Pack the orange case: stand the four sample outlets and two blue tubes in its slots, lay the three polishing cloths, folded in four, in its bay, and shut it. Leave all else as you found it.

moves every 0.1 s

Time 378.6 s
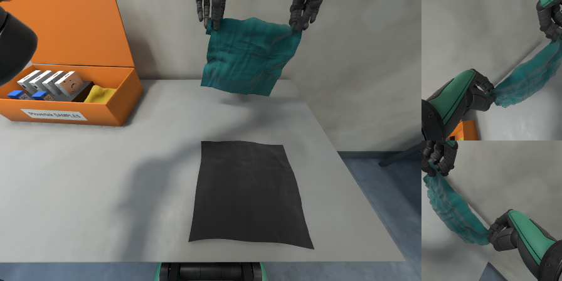C554 R555527360501600499477501597000t515544622i518558625m503555624r487552621l473553609e600523276 L504527360500600499482499402000t515455621i519442625m504444624r487447622l473445610e435509290 E500538

hold
hold
R500500500
L499500500
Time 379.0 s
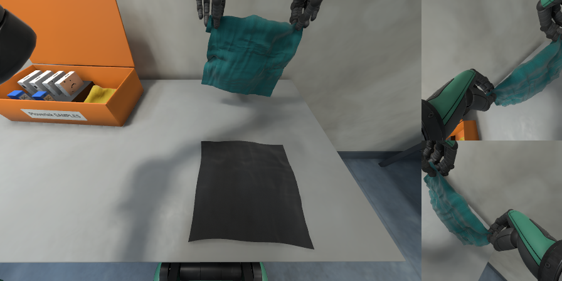C554 R555526360500600499476501597000t515544622i518558625m503555624r487552621l473553609e599522276 L504526361500600500482500402000t515455621i519442625m504444624r487447622l473445610e435509290 E500538

hold
hold
hold
hold
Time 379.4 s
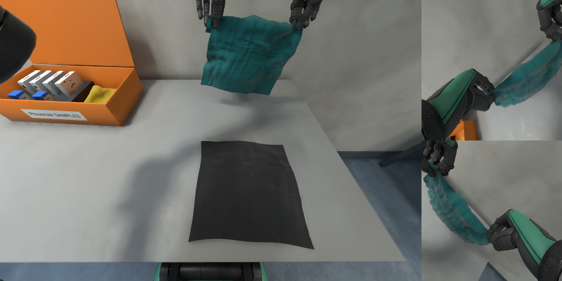C554 R555526360500600499476501597000t515544622i518558625m503555624r487552621l473553609e599522277 L504526361500600500482500402000t515455621i519442625m504444624r487447622l473445610e435509290 E500538

hold
hold
hold
hold
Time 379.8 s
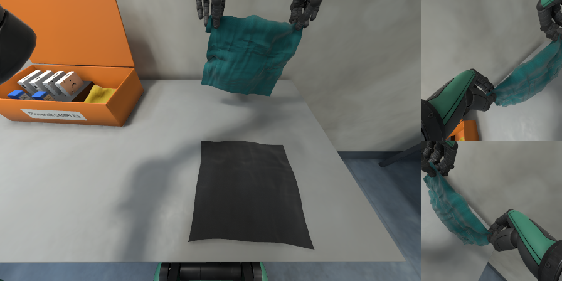C554 R555526360500600499476501597000t515544622i518558625m503555624r487552621l473553609e599522277 L504526361500600500482500402000t515455621i519442625m504444624r487447622l473445610e435509290 E500538

hold
hold
hold
R500501501 L500501500
R500503502 L500503501
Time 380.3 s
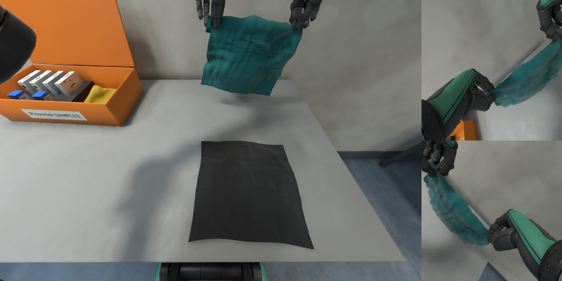C554 R555526360500600499476501597000t515544622i518558625m503555624r487552621l473553609e599522277 L504527361500600500483500402000t515455621i519442625m504444624r487447622l473445610e435509290 E500538

R500505503 L500507503
R500507505 L501509504e501501501
R500509506501500500500 L501512505e499502500
R500511506 L501513505
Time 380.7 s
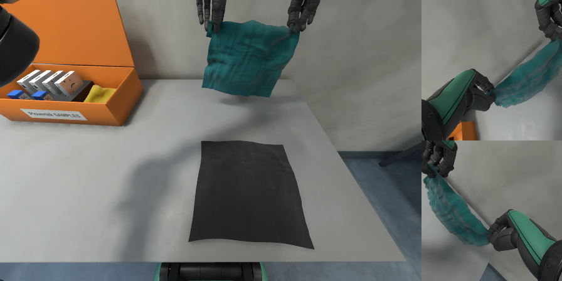C554 R555528362500600499476501597000t515544622i518558625m503555624r487552621l473553609e599523277 L505529362499600500483499402000t515455621i519442625m504444624r487447622l473445610e435510290 E500538

R500511504 L501514506
R499512501 L502515505
R499511498 L502515505
R500510495 L501514503
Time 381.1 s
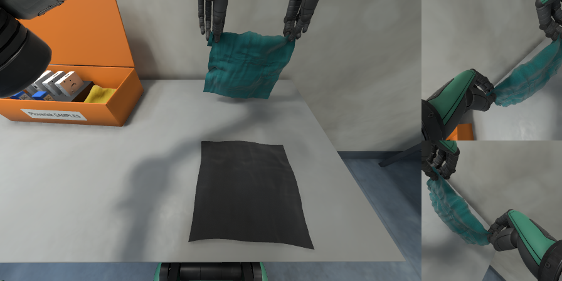C554 R554534363500600500476500597000t515544622i518558625m503555624r487552621l473553609e600526276 L505536365500600500483499402000t515455621i519442625m504444624r487447622l473445610e436513291 E500538

R500510493e509504492 L501513501500501500500
R500510491 L501513499
R500510490 L501513496
R501510489 L500513493
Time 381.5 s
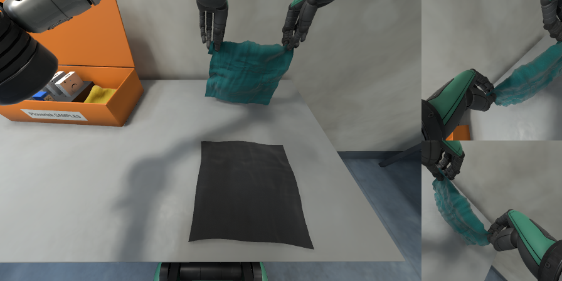C554 R554538360501600500476500597000t515544622i518558625m503555624r487552621l473553609e603528274 L506542365500600500482500402000t515455621i519442625m504444624r487447622l473445610e435516292 E500538

R500510489 L500512491
R500510488 L500511490
R500510488 L500510488
R500510489 L500511488
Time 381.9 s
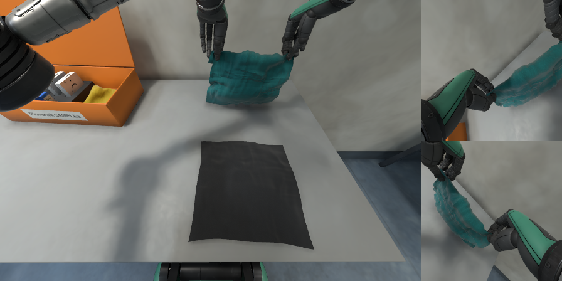C554 R554542356500600500476500597000t515544622i518558625m503555624r487552621l473553609e607530270 L506547361500600500482500402000t515455621i519442625m504444624r487447622l473445610e431518292 E500538

R500510489 L500511488
R500511489 L501512488
R500510488 L500511488
R500510488 L500511488
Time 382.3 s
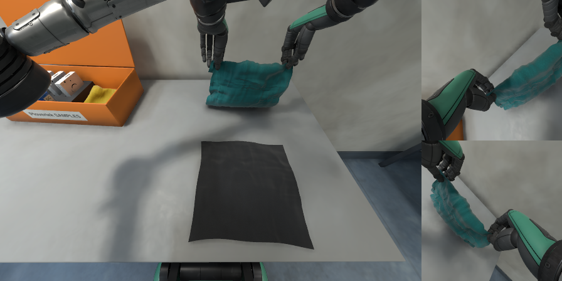C554 R555546352500600500476500597000t515544622i518558625m503555624r487552621l473553609e610532267 L506551356500600500482500402000t515455621i519442625m504444624r487447622l473445610e428521291 E500538

R500510488 L500511488
R500510489 L500511488e492501498
R500511489 L500511488
R500510489 L501510487
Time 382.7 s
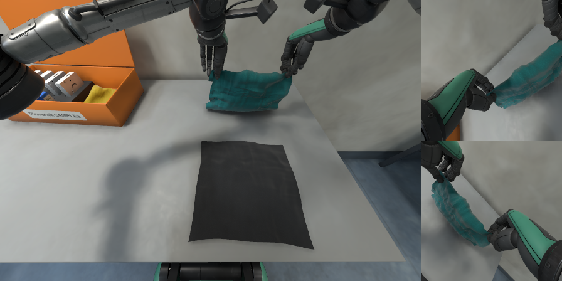C554 R554550347500600500476500597000t515544622i518558625m503555624r487552621l473553609e613533263 L506555352500600500482500402000t515455621i519442625m504444624r487447622l473445610e425522291 E500538

R501510488 L500511487
R501510488 L500511488
R500510489 L500511488
R500510489 L500511488
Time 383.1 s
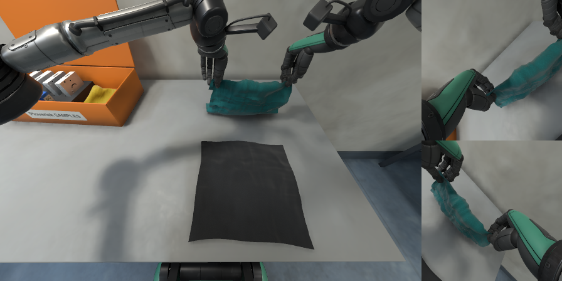C554 R555555342500600500476500597000t515544622i518558625m503555624r487552621l473553609e615535259 L506560346499600500482500402000t515455621i519442625m504444624r487447622l473445610e422524290 E500538

R500511489 L500511488
R500510489 L500511488
R500510488 L500511488
R500510488 L500512488
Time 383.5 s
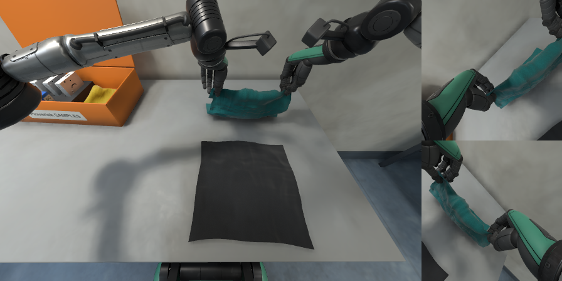C554 R555560338500600500476500597000t515544622i518558625m503555624r487552621l473553609e618536255 L506565342500600500482500402000t515455621i519442625m504444624r487447622l473445610e420526290 E500538

R500510489 L500512488
R500510489 L500511488
R500510489 L500510487
R501510488 L500511487
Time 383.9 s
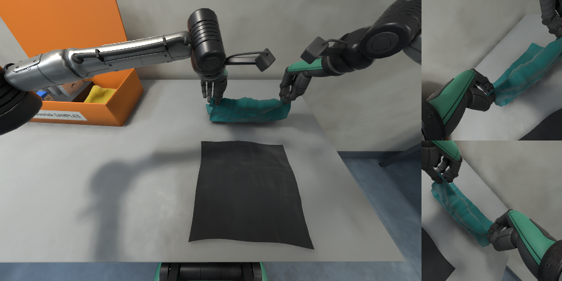C554 R555564334501600500476500597000t515544622i518558625m503555624r487552621l473553609e620536251 L506569337500600500482500402000t515455621i519442625m504444624r487447622l473445610e419528289 E500538

R500511488 L500511488
R500510489 L500511489e497502499
R500509490 L500510489e497501499
R501507492 L500508491e497501499
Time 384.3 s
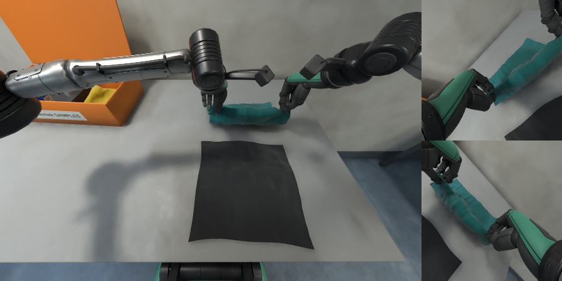C554 R555568329501600500476500597000t515544622i518558625m503555624r487552621l473553609e621536247 L506574332500600500482500402000t515455621i519442625m504444624r487447622l473445610e417529289 E500538

R500505494 L500505493
R500503496 L500503495
R500502497 L500502497
hold
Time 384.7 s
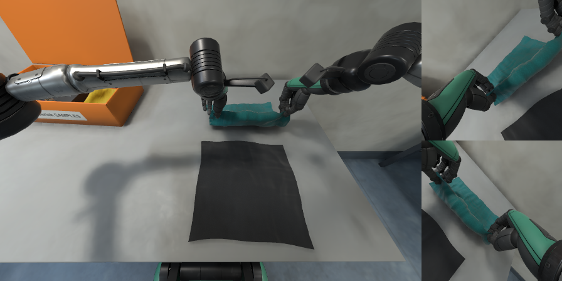C554 R555570327500600500476500597000t515544622i518558625m503555624r487552621l473553609e622536246 L506576330500600500482500402000t515455621i519442625m504444624r487447622l473445610e417530289 E500538

hold
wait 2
R500500502 L500500501
R500501504 L500500503
R499503507 L499501506
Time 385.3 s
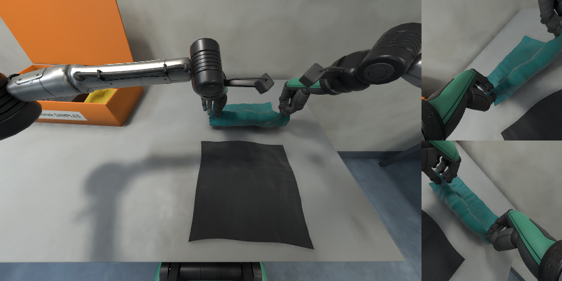C554 R555570328500600500476500597000t515544622i518558625m503555624r487552621l473553609e622536246 L506576330499600500482500402000t515455621i519442625m504444624r487447622l473445610e417530289 E500538

R499504509 L499501508
R499504511 L499502510
R499505513e497500508 L499502510
R499506514 L499502511500500499500
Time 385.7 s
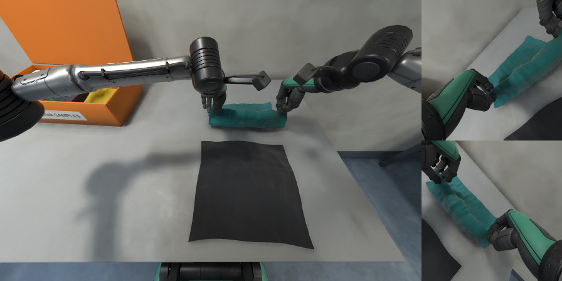C554 R554572332500600500476500597000t515544622i518558625m503555624r487552621l473553609e621537249 L506577334499600500482500402000t515455621i519442625m504444624r487447622l473445610e418531289 E500538

R499505514501500501500 L498502512
R498505514 L498502512
R499505514 L499502512
R499506514 L499502511
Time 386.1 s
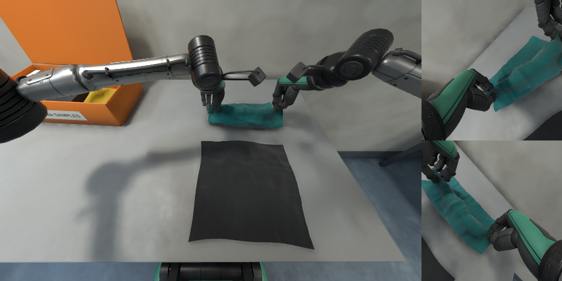C554 R554574338500600500476500597000t515544622i518558625m503555624r487552621l473553609e619538253 L505578339500600500482500402000t515455621i519442625m504444624r487447622l473445610e418532289 E500538

R499506514 L499503511
R499507513 L499503511
R499507513 L499503511
R499507513 L499504511
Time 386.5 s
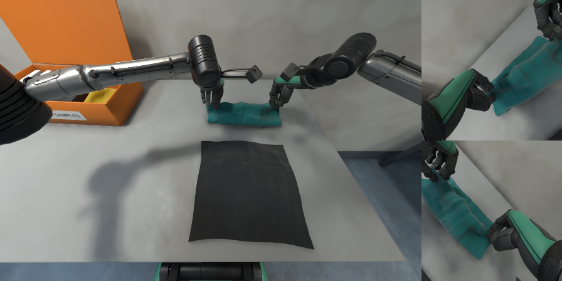C554 R554577344500600500476500597000t515544622i518558625m503555624r487552621l473553609e616540257 L505579344500600500482500402000t515455621i519442625m504444624r487447622l473445610e419532290 E500538

R499506514 L499504511e503499501
R499506514 L499505511
R500507513 L499504511
R500506511 L499504510
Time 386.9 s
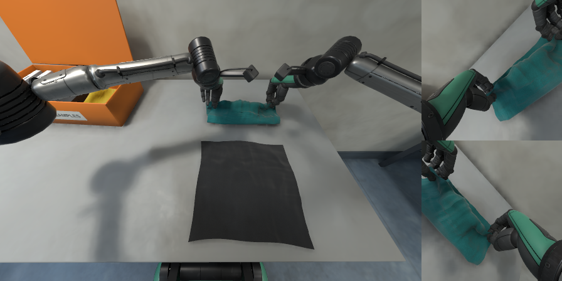C554 R553580349500600500476500597000t515544622i518558625m503555624r487552621l473553609e614542260 L505581348500600499482500402000t515455621i519442625m504444624r487447622l473445610e421533290 E500538

R500505510 L499502508
R499503507 L500501506
R499502505 L500501504
R500501502
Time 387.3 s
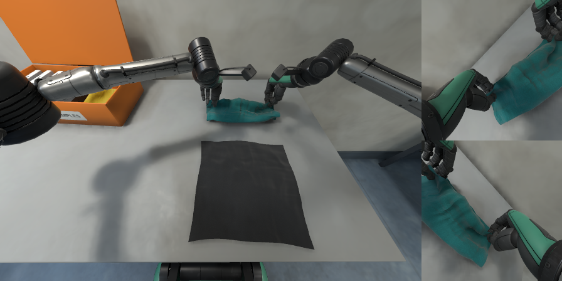C554 R553582353500600500476500597000t515544622i518558625m503555624r487552621l473553609e612543262 L504582351500600500482500402000t515455621i519442625m504444624r487447622l473445610e422533290 E500538

hold
hold
hold
R500499501t504524488i502482493m501494498l500501500 L500499501t503479489i501516494m500506498r500499500l500499500
R500499502t502512495i502489496m501498499r500503500l499503500 L500500502t502491496i501509497m500502499r500496500l500496500
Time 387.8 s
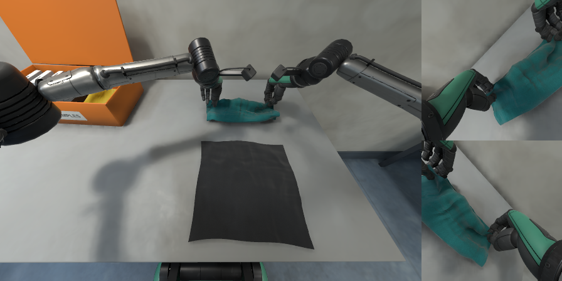C554 R553582353500600500476499597000t515544622i519558625m504555624r487552621l473553609e612543262 L504582351500600500482500402000t515455621i520442625m504444624r487447622l473445610e422533290 E500538

R500499502t500491501i502503499m500507501r500511500l500508500 L500500502t500511502i501496500m500492501r500492499l500492500
R500500502t499491502i500501500m500504501r500507500 L500500502t499512503i500498500m500495501r500493500l500494499
Rt499483502i500507500m500510501r500509500l500509500 Lt499519503i500491501m500490501r500490500l500491500
Rt499484502i500511501m500511501r500511500l499512500 Lt500517502i500488501m500489501r500487500l500488500
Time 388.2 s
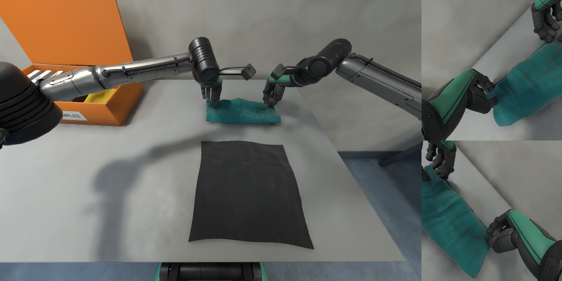C554 R553582354500600500476499597010t515535624i521560625m504560625r487561621l473562609e612543263 L504582352500600500482500402014t515467624i521438625m504438625r487438621l473437609e422534291 E500538

Rt500484500i500514500m500514500r500511500l499514500 Lt500514501i500487501m500488501r500487500l499486500
Rt500490500r500510500l500511500 Lt500508500i500492500l500491500
hold
Rm500502500
